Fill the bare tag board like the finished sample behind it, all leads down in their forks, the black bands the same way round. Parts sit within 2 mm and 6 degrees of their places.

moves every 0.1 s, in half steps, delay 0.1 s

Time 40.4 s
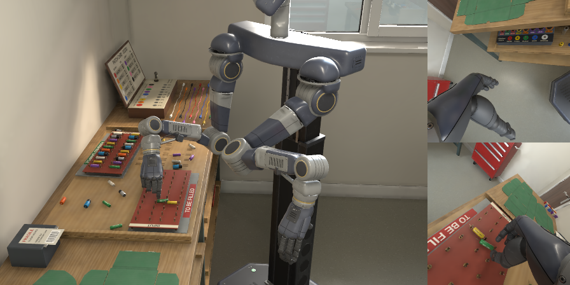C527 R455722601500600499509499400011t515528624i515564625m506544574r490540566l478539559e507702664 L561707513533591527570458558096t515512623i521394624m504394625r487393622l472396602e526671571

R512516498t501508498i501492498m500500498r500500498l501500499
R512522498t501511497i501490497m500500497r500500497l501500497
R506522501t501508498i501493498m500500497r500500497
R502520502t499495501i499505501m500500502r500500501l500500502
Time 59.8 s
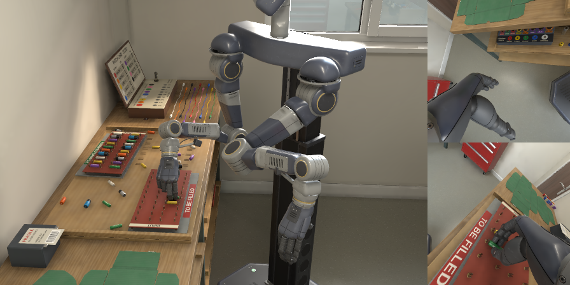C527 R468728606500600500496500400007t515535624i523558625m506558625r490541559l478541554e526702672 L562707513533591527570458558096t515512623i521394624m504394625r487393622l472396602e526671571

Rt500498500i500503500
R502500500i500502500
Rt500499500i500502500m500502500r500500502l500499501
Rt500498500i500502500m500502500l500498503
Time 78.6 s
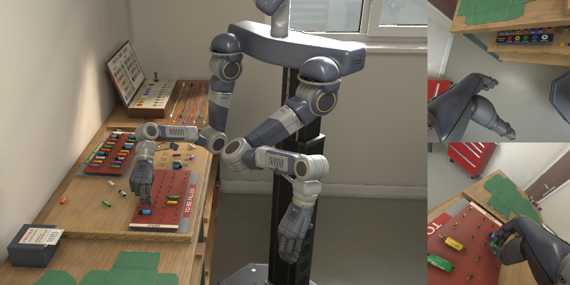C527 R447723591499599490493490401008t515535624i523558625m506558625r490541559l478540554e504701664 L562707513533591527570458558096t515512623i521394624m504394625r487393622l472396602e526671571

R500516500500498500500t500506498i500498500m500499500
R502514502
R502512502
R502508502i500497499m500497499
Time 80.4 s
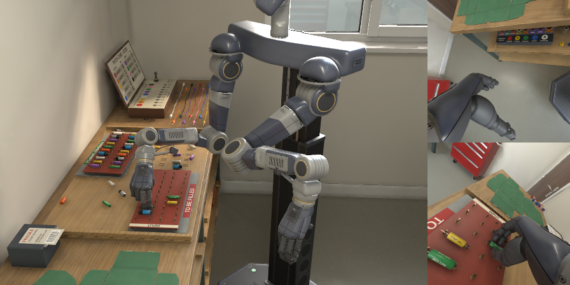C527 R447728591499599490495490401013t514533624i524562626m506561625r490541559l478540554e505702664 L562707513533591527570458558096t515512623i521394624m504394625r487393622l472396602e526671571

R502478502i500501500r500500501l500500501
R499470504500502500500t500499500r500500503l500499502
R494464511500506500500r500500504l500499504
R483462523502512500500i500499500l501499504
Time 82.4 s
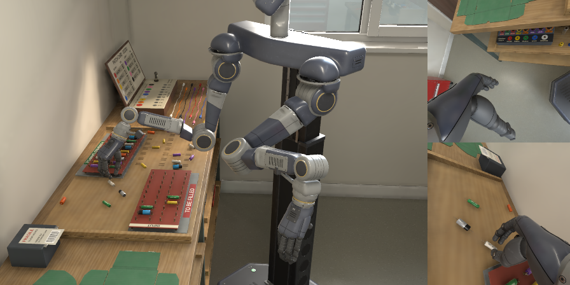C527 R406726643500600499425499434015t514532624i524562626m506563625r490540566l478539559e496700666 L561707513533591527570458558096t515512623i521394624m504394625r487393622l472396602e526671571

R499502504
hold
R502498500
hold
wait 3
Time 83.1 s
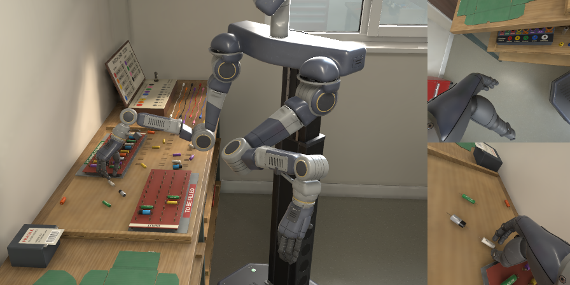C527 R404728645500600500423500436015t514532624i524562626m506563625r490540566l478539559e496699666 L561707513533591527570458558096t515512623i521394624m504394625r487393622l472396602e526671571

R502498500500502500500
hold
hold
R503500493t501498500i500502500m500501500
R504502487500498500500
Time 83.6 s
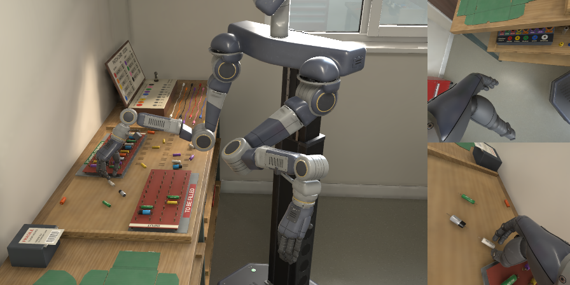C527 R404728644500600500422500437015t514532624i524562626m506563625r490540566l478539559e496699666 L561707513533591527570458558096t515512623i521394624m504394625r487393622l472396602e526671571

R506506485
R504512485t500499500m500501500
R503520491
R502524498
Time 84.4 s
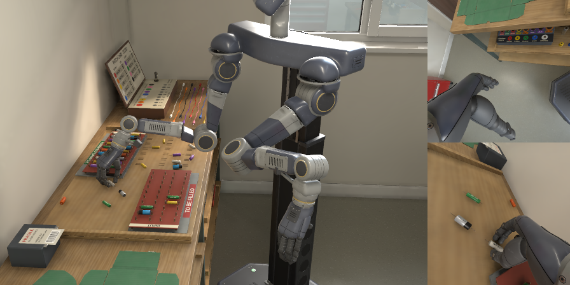C527 R405734641500600500423500436019t515530624i524564626m506564625r490540566l478539559e497700666 L561707513533591527570458558096t515512623i521394624m504394625r487393622l472396602e526671571

hold
hold
Rt500505500i500494500m500495500
hold
Rm500495500
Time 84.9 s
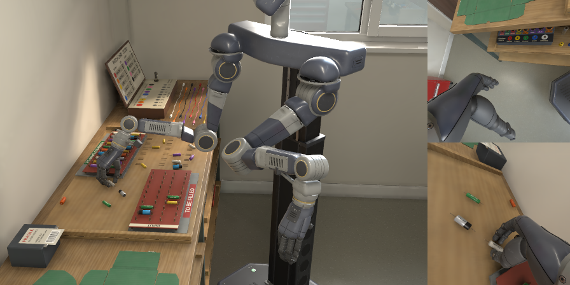C527 R404734641500600500423499436016t515532624i524562626m506562625r490540566l478539559e498700666 L562707513533591527570458558096t515512623i521394624m504394625r487393622l472396602e526671571

Rt500501500i499496499m500499500
Rt500505499i499494498m500498499r500500498l501500499
Rm500498499r500500497l501500497
hold
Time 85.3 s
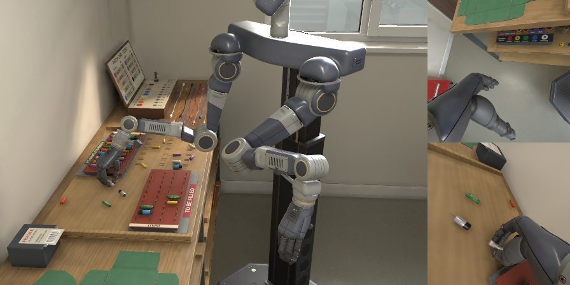C527 R404734641499600500423499436009t515535624i524559626m507559625r490540565l479539559e497700666 L561707513533591527570458558096t515512623i521394624m504394625r487393622l472396602e526671571

R504502501m500498499r500500497
R504500501t500505498r500500497l500500498
R504496501
R502486502r500501498l500501498
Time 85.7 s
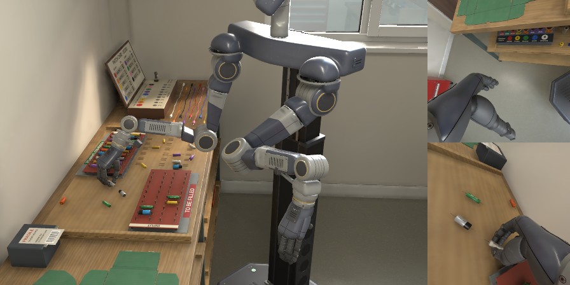C527 R405734641500600500423500436008t515535624i524558626m507559625r490540562l479539556e498700666 L561707513533591527570458558096t515512623i521394624m504394625r487393622l472396602e526671571

R502474502
R506464497500498500500
R511456490500496500500t501505499m499497499r500501499l500501499
R519452479500490500500
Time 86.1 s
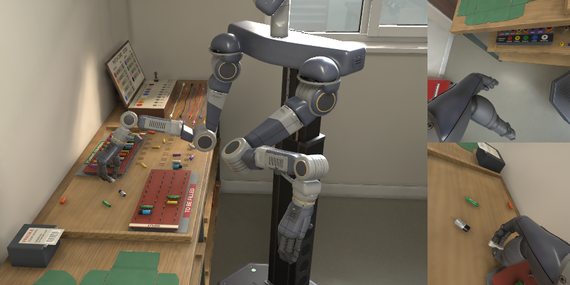C527 R405728640500600500424500435008t515535624i524558625m507559625r490541560l478540554e497700666 L561707513533591527570458558096t515512623i521394624m504394625r487393622l472396602e526671571

R531452465500484500500
R545456451500482500500
R557462438500480500500
R564470431500478500500
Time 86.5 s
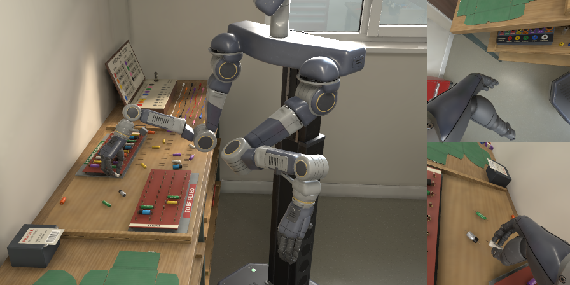C527 R413718632500600500432500427008t515535624i524558625m506558625r490541559l478541553e497700665 L561707513533591527570458558096t515512623i521394624m504394625r487393622l472396602e526671571

R566480427500478500500
R564490429500478498500
R564496429500478498500
R564498429498478500500
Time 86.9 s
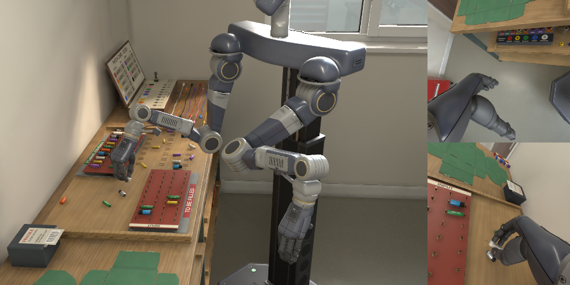C527 R427715616500600500445500417008t515535624i524558625m506558625r490541559l478541553e500701664 L562707513533591527570458558096t515512623i521394624m504394625r487393622l472396602e526671571

R564498429498478500500
R564500429500478500500
R564500429500478500500
R564498429500478500500
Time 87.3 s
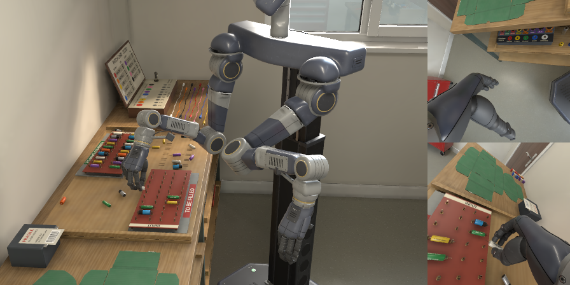C527 R441715600500600500460500408008t515535624i524558625m506558625r490541559l478541553e503701663 L562707513533591527570458558096t515512623i521394624m504394625r487393622l472396602e526671571

R564498429498478498500
R564500429498478498500
R564506429500478500500
R559512436500478500500
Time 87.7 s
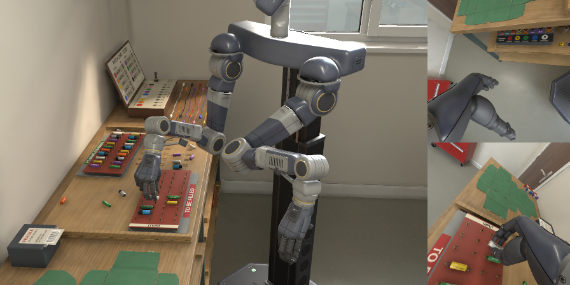C527 R455715584500600500476500403008t515535624i524558625m506558625r490541559l478541553e503701661 L562707513533591527570458558096t515512623i521394624m504394625r487393622l472396602e526671571

R550518446498480500500
R537524462498484500500
R523526476500490500500
R512522488500494500500
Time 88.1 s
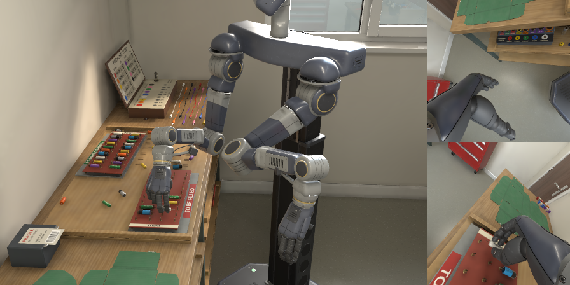C527 R464720573500600500489500401008t515535624i524558625m506558625r490541559l478541553e502700658 L562707512533591527570458558096t515512623i521394624m504394625r487393622l472396602e526671571

R506514497
R502508502
hold
hold
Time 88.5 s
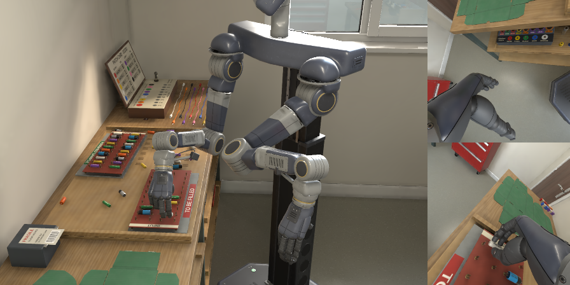C527 R465723572500600500491500400008t515535624i524558625m506558625r490541559l478541553e502701658 L562707513533591527570458558096t515512623i521394624m504394625r487393622l472396602e526671571

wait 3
R501498504
hold
Rt502505499i499496499m500498500
hold
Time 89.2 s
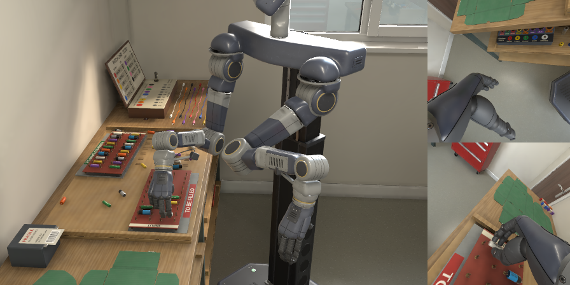C527 R465723572500600500491500400008t515535624i524558625m506558625r490541559l478541553e502701659 L562707513533591527570458558096t515512623i521394624m504394625r487393622l472396602e526671571

hold
R500506500
R502514498500498500500
R502518500
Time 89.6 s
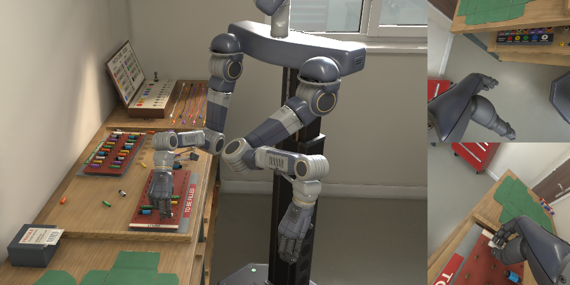C527 R465723572500600500491500400008t515535624i524558626m506558625r490541559l478541553e502701659 L562707513533591527570458558096t515512623i521394624m504394625r487393622l472396602e526671571

R502516500
R500514502
R500510502
R500506502
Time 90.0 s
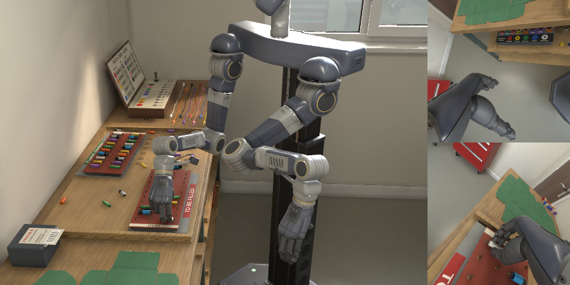C527 R465727572500600500492500400008t515535624i524558626m506558625r490541559l478541553e503701659 L562707513533591527570458558096t515512623i521394624m504394625r487393622l472396602e526671571

R502502502
hold
R502500502
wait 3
Rt500506498i499497499
R502502502
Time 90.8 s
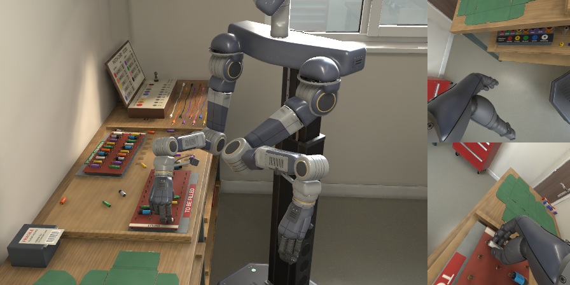C527 R465728572500600500492500400008t515535624i524558625m506558625r490541559l478541553e504701660 L562707513533591527570458558096t515512623i521394624m504394625r487393622l472396602e526671571

hold
hold
Rt501504499i500498499m500499499
Rt500501500i500499500
Rt500499500i500501500m500501500
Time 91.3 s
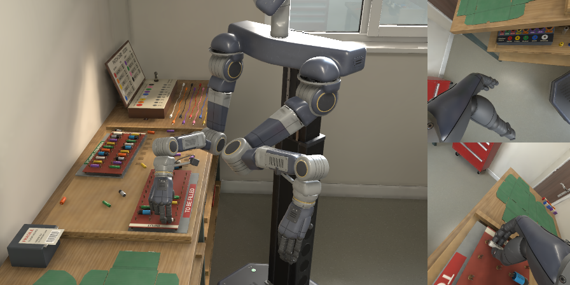C527 R465728572500600500492500400008t515535624i523558625m506558625r490541559l478541553e504701660 L562707513533591527570458558096t515512623i521394624m504394625r487393622l472396602e526671571

Rt500498500i500502500m500502500
Rt500497500i500504500m500504501
Rt500497500m500503500
hold
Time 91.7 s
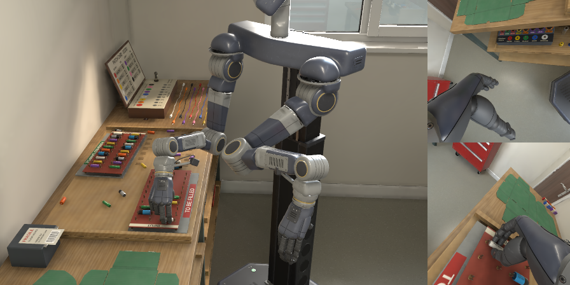C527 R465728572500600500492500400011t515533624i523559625m506560625r490541559l478541553e504701660 L562707513533591527570458558096t515512623i521394624m504394625r487393622l472396602e526671571

Ri500503500m500501500
Rt500498500
R500498502
R501496504t501498500i500502501
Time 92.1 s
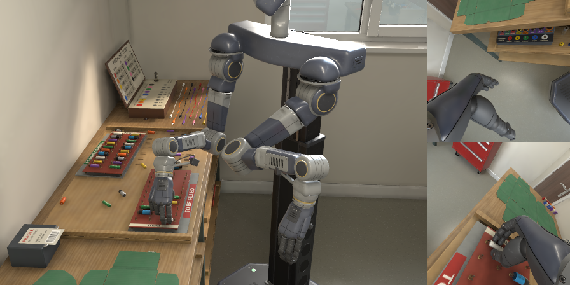C527 R465728572500600500492500400015t515531624i523562625m506562625r490541559l478541553e504701660 L562707513533591527570458558096t515512623i521394624m504394625r487393622l472396602e526671571

R501492504t501499500i500501501
R502488502t500501500m500501500r500500502l500499502
R502480500t500501500l501498503
R500472502i500499499
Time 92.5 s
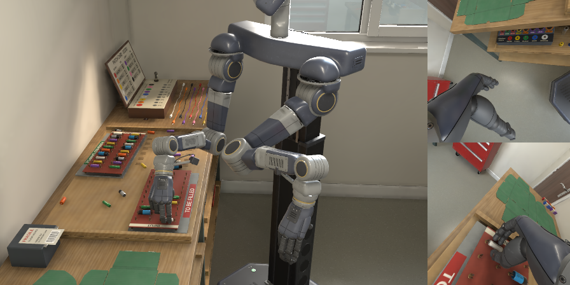C527 R465727572500600500492500400018t515530624i523564626m506562625r490541560l478541554e503701660 L562707513533591527570458558096t515512623i521394624m504394625r487393622l472396602e526671571

R493464505498504500500r500500502l501499503
R483460509498510500500r500500502l500500502
R470464515500520500500l500500502
R455468521500530500500r500500502l500500502e481496497
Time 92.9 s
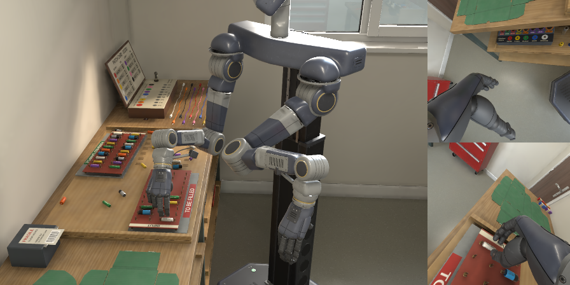C527 R464720573500600499488499401017t515531624i523563625m506563625r490541563l479539557e502700658 L562707512533591527570458558096t515512623i521394624m504394625r487393622l472396602e526671571

R438478528500534500500r500500502
R424486534500536500500
R419494537500536500500r500499501
R419498537500536500500r500499501
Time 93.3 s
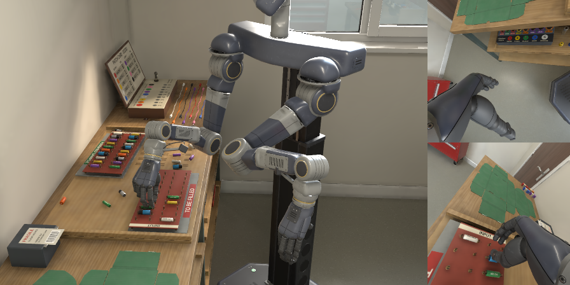C527 R450715578500600500464500407017t515531624i523563625m506563625r490541565l479539559e498700658 L562707513533591527570458558096t515512623i521394624m504394625r487393622l472396602e526671571

R419498537500536502500
R419498537500536502500
R419498537500536500500
R419500537500536500500
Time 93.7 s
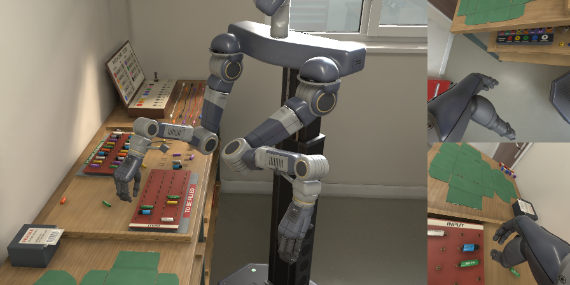C527 R432715586500600500440500420017t515531624i523563625m506563625r490540566l479539559e495698657 L562707513533591527570458558096t515512623i521394624m504394625r487393622l472396602e526671571

R419498537500536502500
R421498537500536502500
R421498537500536502500
R421500537500536500500
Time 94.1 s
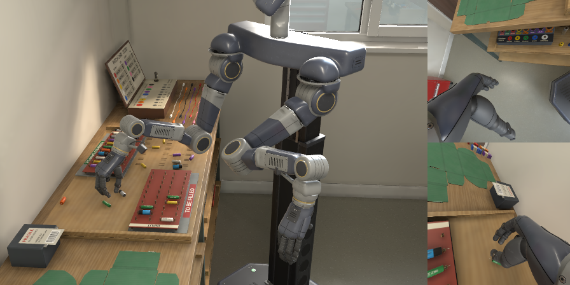C527 R414715594500600500421500439017t515531624i523563625m506563625r490540566l479539559e489696655 L561707513533591527570458558096t515512623i521394624m504394625r487393622l472396602e526671571

R421502537500536500500
R419506537500538502500
R419516537500536502500
R421524537500536502500
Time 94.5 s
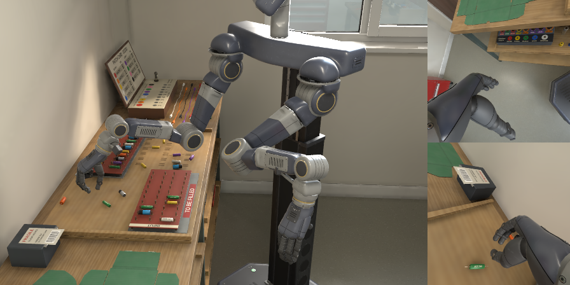C527 R395716602500600500407500464017t515531624i523563625m506563625r490540566l479539559e481691652 L561707513533591527570458558096t515512623i521394624m504394625r487393622l472396602e526671571

R421532537500536502500
R422536534500536502500
R434534529500534502500
R449528524500532502500
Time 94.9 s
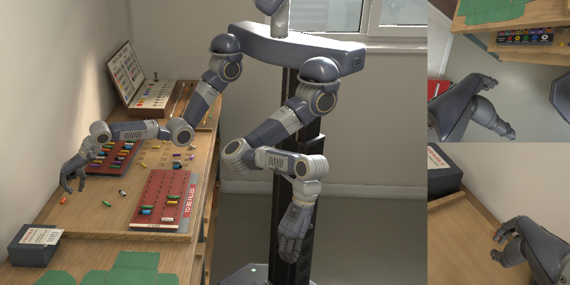C527 R377723609500600500400500490017t515531624i523563625m506563625r490540566l479539559e472684649 L561707513533591527570458558096t515512623i521394624m504394625r487393622l472396602e526671571

R466518517500524502500
R481510511500514502500
R495504505500506500500
R500500502500502500500
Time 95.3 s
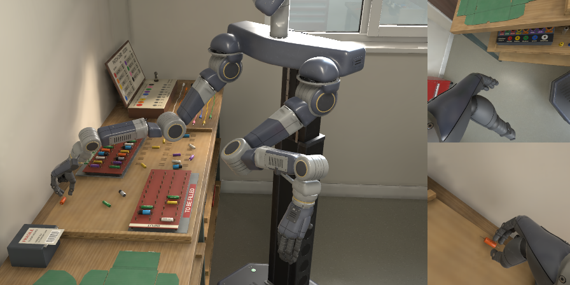C527 R369728613500600500400500508017t515531624i523563625m506563625r490540566l479539559e466678647 L561707513533591527570458558096t515512623i521394624m504394625r487393622l472396602e526671571

hold
R504498499
Rt500498500i500503500m500502500
R499500496500498500500
R493502493500496500500t500498500
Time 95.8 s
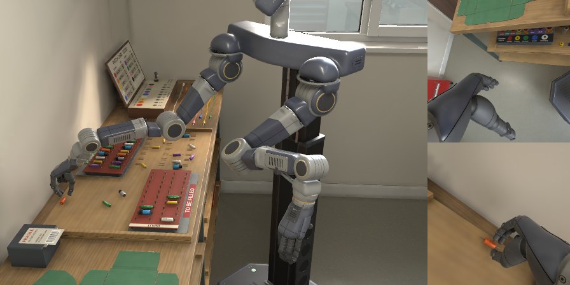C527 R368728613500600500400500509018t515530624i523563625m506563625r490540566l479539559e466678646 L561707513533591527570458558096t515512623i521394624m504394625r487393622l472396602e526671571

R491504491500496500500
R493510491500496500500
R497518494
R500522498
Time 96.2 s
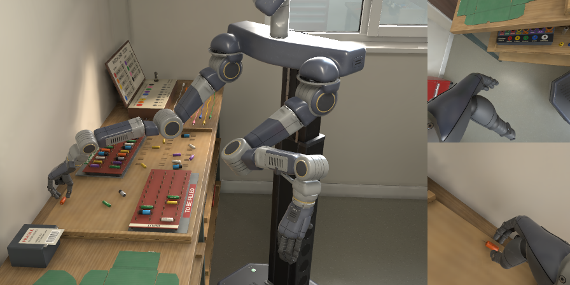C527 R366730611500600500400500506022t515529624i523566625m506565625r490540566l479539559e463674645 L561707513533591527570458558096t515512623i521394624m504394625r487393622l472396602e526671571

R504520501
R504512501
R502506502
hold
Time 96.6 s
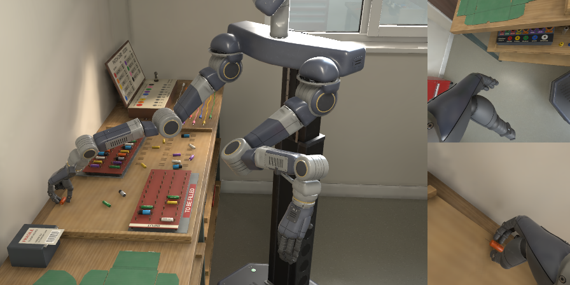C527 R366734611500600500400500506022t515528624i523565625m506565625r490540566l479539559e463674645 L561707513533591527570458558096t515512623i521394624m504394625r487393622l472396602e526671571

hold
hold
Rt500505500i500496500m500495500
hold
hold
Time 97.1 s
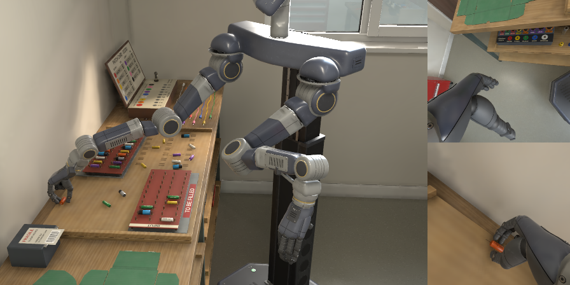C527 R366734611500600500400500506022t515528624i523565625m506564625r490540566l479539559e463673645 L562707513533591527570458558096t515512623i521394624m504394625r487393622l472396602e526671571

Rt501506500i500496500m500495500
Rt501506500i500496500m500495500
Rt501507499i500496500m500495500
Rt501506499i500496500m500495500
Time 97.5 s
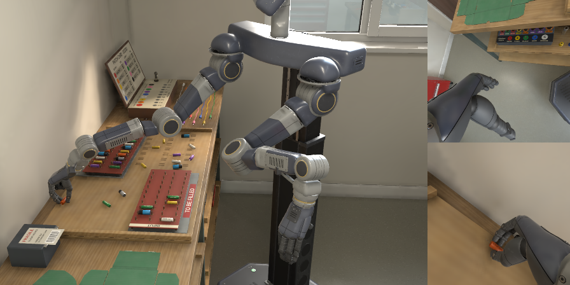C527 R366734611500600500400500506013t514530625i523559625m506557626r490540566l479539559e462673645 L562707513533591527570458558096t515512623i521394624m504394625r487393622l472396602e526671571

Rt501505499i500499500m500499500
Rt501509497i500499499m500498498r500500499l500500499
Rt501511497i500499499m500498498r500500497l500500498
R505500503i500498499m500497498l501500497
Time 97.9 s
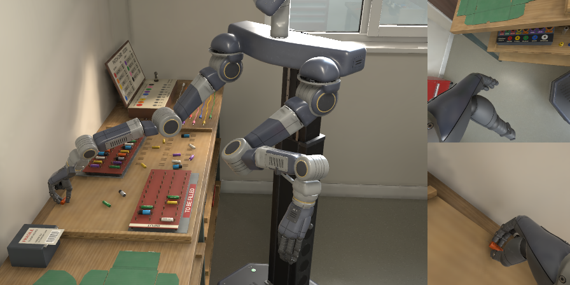C527 R366734611500600500400500506012t515531625i524559625m506556626r490540565l479539559e462673645 L562707513533591527570458558096t515512623i521394624m504394625r487393622l472396602e526671571

R503492504i499497499r500500497
R502480502m500495498r500500497l501501497
R502464502
R509452503500496500500
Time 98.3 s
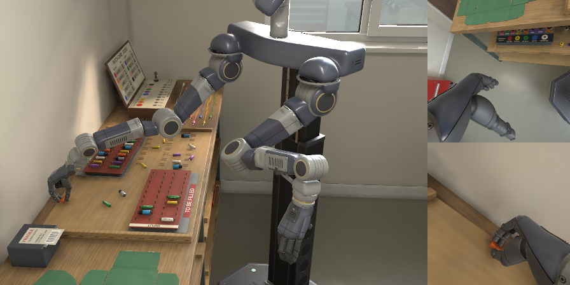C527 R366731611500600500400500506011t515532625i523559625m506557625r490540562l479539556e463674645 L561707513533591527570458558096t515512623i521394624m504394625r487393622l472396602e526671571

R512442502500492500500t500508498i500496499r500501498l500501499
R523442505500486500500
R535450507500476500500
R550462510500470500500
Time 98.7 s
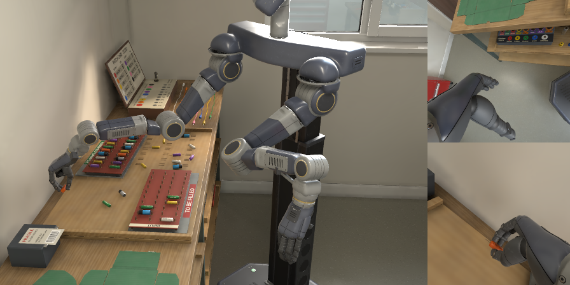C527 R369720611500600500400500498011t515532625i524559625m507557625r490541560l479541554e465677646 L561707513533591527570458558096t515512623i521394624m504394625r487393622l472396602e526671571

R562474511500466500500
R571486511500464500500
R573494511500464500500
R573498513500464498500e539534532
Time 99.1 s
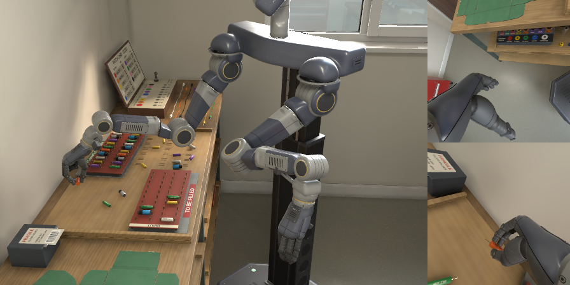C527 R383715614499600500404499472011t515532625i524558625m507557625r490541559l479541554e474687652 L561707513533591527570458558096t515512623i521394624m504394625r487393622l472396602e526671571

R573500513500464498500e539530532
R573502513500466498500
R573500511500466498500
R573500511500464498500
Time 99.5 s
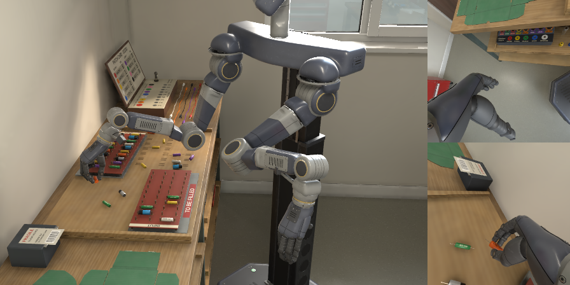C527 R399715617500600500415500448011t515532625i524558625m507557625r490541559l479541554e484694658 L561707513533591527570458558096t515512623i521394624m504394625r487393622l472396602e526671571

R573500511500464500500
R573500513500464500500
R571500513500464498500
R571500513500466498500
